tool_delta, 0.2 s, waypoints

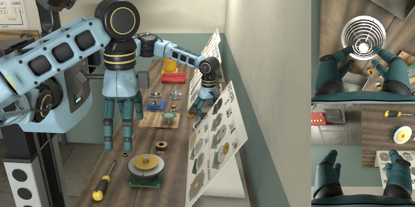R -71 292 528, 0 100 0, 12 0 99, 112, tips 19 -66 131, 19 66 131, -19 66 131, -19 -66 131. L 210 577 1158, 0 100 1, -97 0 -25, 44, tips 18 30 131, 19 -30 131, -19 -30 131, -19 30 131. Base. Camera 644, -1 41 91, 100 3 0

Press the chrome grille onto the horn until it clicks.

R500500500t500500500i500500500m500500500r500500500 L500500510500500500501t500500500i500500500m500500500r500500500 B500500500
